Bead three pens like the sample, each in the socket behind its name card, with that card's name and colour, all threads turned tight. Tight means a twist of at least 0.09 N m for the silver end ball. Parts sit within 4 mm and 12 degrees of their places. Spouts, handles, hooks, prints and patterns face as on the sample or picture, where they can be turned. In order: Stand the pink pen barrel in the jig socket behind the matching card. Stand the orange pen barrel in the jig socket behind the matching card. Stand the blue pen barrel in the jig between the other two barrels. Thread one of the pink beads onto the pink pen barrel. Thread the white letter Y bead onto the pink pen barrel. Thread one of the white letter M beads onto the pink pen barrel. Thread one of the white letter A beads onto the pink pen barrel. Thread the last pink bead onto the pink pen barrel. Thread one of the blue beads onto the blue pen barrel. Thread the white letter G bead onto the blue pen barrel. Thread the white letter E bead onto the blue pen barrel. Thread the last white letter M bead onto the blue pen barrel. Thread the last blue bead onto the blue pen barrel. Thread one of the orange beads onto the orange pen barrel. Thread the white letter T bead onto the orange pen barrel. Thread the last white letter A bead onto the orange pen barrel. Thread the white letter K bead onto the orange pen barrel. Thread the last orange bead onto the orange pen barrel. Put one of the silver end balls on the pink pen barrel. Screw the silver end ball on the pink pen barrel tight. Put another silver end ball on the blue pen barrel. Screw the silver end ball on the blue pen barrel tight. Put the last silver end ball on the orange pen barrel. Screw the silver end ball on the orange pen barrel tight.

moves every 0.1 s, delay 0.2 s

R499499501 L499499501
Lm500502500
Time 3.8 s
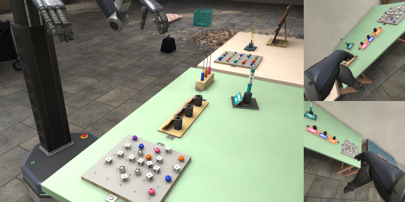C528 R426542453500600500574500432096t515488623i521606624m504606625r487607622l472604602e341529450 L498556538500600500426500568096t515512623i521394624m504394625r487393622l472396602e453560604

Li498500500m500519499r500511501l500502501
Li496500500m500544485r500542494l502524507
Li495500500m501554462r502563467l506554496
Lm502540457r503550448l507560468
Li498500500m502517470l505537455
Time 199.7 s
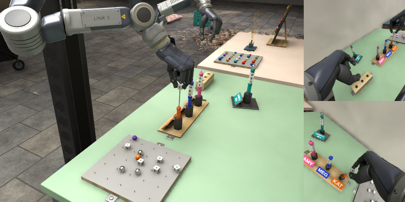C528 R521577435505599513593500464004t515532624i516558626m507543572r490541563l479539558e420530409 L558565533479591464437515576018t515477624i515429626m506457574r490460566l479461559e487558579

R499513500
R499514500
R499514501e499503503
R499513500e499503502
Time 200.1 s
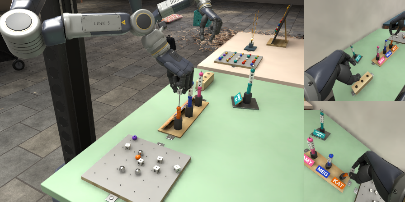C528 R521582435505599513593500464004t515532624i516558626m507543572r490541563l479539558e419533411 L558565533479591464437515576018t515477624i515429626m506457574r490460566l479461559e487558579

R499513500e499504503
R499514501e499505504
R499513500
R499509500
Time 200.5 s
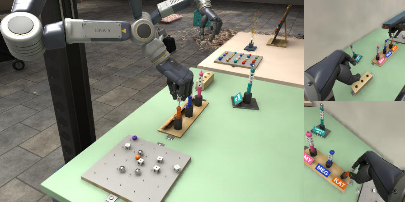C528 R521588435505599513593500464004t515532624i516558626m507543572r490541563l479539558e419534412 L558565533479591464436515576018t515477624i515429626m506457574r490460566l479461559e487558579

R499505500
R499502501
hold
hold
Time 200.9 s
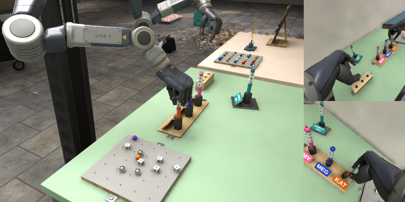C528 R521592435505599513593500464004t515532624i516558626m507543572r490541563l479539558e419535413 L558565533479591464437515576018t515477624i515429626m506457574r490460566l479461559e487558579

hold
Rt500501500i500499500
R499500500t499500500i500499500
Rt500498500i500501500
Rt500497500i500503500
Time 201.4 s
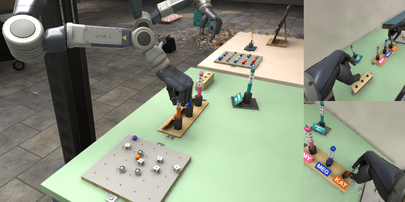C528 R521592435505599513593500464004t515531625i516558626m507543572r490541563l479539558e419535413 L558565533479591464437515576018t515477624i515429626m506457574r490460566l479461559e487558579

Rt500496500i499505500
R499499500i499507500m500500501r500500501
Rt500499500r500500502l500500501
Rt500501500i500503500m500500502
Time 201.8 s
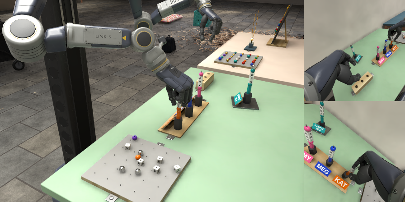C528 R521592435505599513593500464010t515528625i515562626m507543572r490541563l479539558e419535413 L558565533479591464437515576018t515477624i515429626m506457574r490460566l479461559e487558579

Rl500500501
Rm499500501l500500501
R499496500
R499489501r500499501
R498479498500502499500
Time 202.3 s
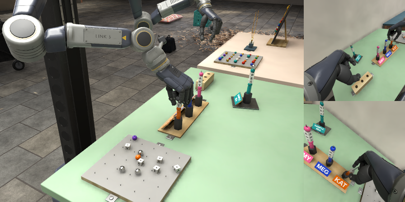C528 R521592435505599513593500464011t515528625i515566626m506543574r490541565l479539559e419535413 L558565533479591464437515576018t515477624i515429626m506457574r490460566l479461559e487558579

R498470492500507499500
R497472480500512500500e500492493
R495482465500515500500e497492493
R493495454501517500500e493497497
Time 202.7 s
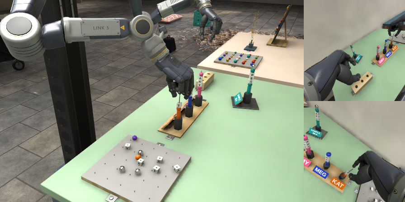C528 R521582432506599512591499458011t515528625i515566626m506543574r491540566l479539559e418534412 L558565533479591464437515576018t515477624i515429626m506457574r490460566l479461559e487558579

R493505450501518500500e493501501
R493512450500518500500e496503503
R493516452499518500500e499504503
R493520453499518500500
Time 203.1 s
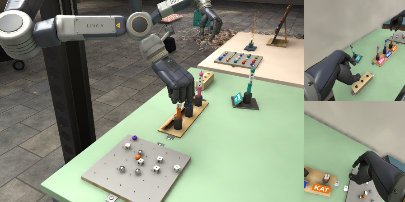C528 R519581412509599511577500436011t515528625i515566626m506543574r491540566l479539559e415532410 L558564533479591464437515576018t515477624i515429626m506457574r490460566l479461559e487558579

R494524455500518500500
R495528459500518500500
R495532464499517500500e513506506
R496532474499515500500e514506506
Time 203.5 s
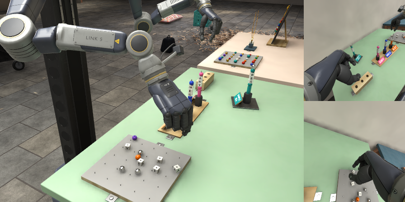C528 R517591392511599509557501418011t515528625i515566626m506543574r491540566l479539559e416535412 L558564533479591464436515576018t515477624i515429626m506457574r490460566l479461559e487558579

R498527486499511499500e513506507
R499518495499507499500
R499509500
R499504501
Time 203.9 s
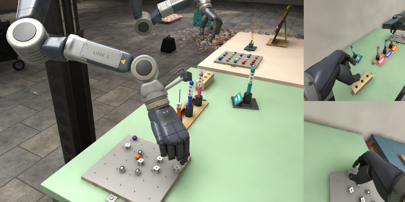C528 R516604382513599506540500408011t515528625i515566626m506543574r491540566l479539559e421538415 L558564533479591464437515576018t515477624i515429626m506457574r490460566l479461559e487558579

hold
hold
hold
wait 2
R499498501
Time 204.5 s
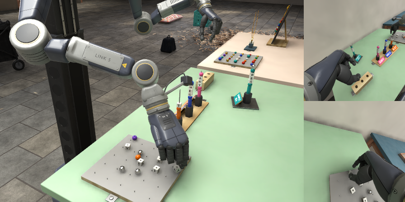C528 R516606382513599505538499408011t515528625i515566626m506543574r491540566l479539559e422538416 L558565533479591464437515576018t515477624i515429626m506457574r490460566l479461559e487558579

hold
hold
hold
R499504500500499500500
R498509500
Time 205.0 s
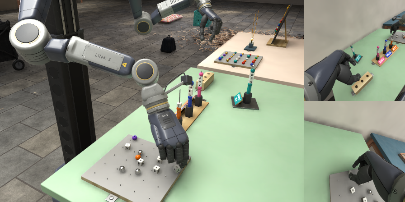C528 R516606382513599505538499408011t515528625i515566626m506543574r491540566l479539559e422538416 L558564533479591464437515576018t515477624i515429626m506457574r490460566l479461559e487558579

R498512501
R499511501
R499508500
R499505500
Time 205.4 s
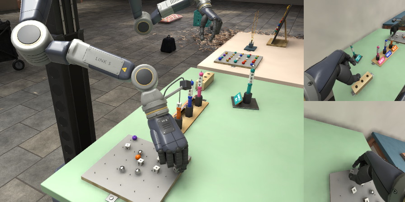C528 R515610382513599505539500408011t515528625i515566626m506543574r491540566l479539559e422539417 L558564533479591464437515576018t515477624i515429626m506457574r490460566l479461559e487558579

hold
hold
hold
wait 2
R499500500
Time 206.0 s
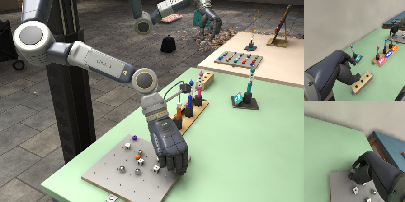C528 R515612381513599505539500408011t515528625i515566626m506543574r491540566l479539559e423540418 L558565533479591464437515576018t515477624i515429626m506457574r490460566l479461559e487558579

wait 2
Rt500506500i500494500
hold
Rt500506500i501493500
Rt499499500i501493500
Rt499502499i500497499
Rt499504499i500497499m500500499r500500499l500500499
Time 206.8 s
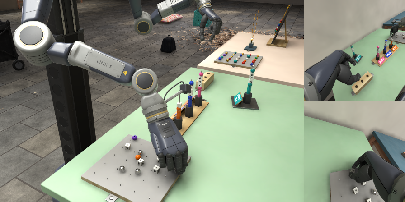C528 R516612381513599505539500408004t516533625i516560626m506543574r491540566l479539559e423540418 L558565533479591464437515576018t515477624i515429626m506457574r490460566l479461559e487558579

Rm500500498r500501498
Rl500500498
Rr499500498
hold
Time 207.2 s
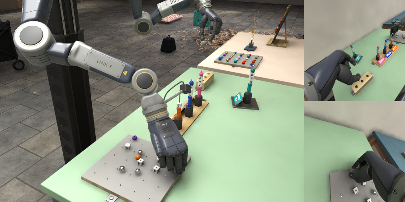C528 R516612381513599505539500408003t516532625i516558626m506543573r491540565l479539559e423540418 L558564533479591464437515576018t515477624i515429626m506457574r490460566l479461559e487558579

hold
R499496500
R498491500500499500500
R499483502500496500500
R500476505500493500500e492492491
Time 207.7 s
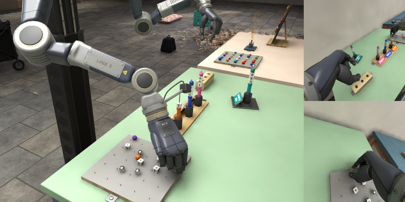C528 R515611381513599505539500408003t516533625i516559626m506543572r490540563l478539557e423540418 L558565533479591464437515576018t515477624i515429626m506457574r490460566l479461559e487558579

R501468514500490500500e489490489
R501462523500487500500e487490490
R502463532501485500500e488491492
R503467538501484500500e492492493
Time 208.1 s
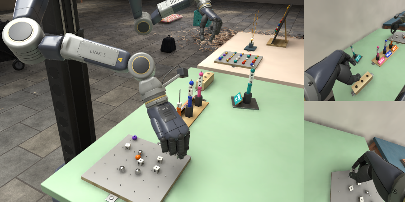C528 R516597387512599507552499415003t515533625i516559626m506543572r490540563l478539557e417536414 L558564533479591464437515576018t515477624i515429626m506457574r490460566l479461559e487558579

R504472543500484501500e496494495
R504475545500485500500e500494495
R504479547501485500500
R504481547501485500500
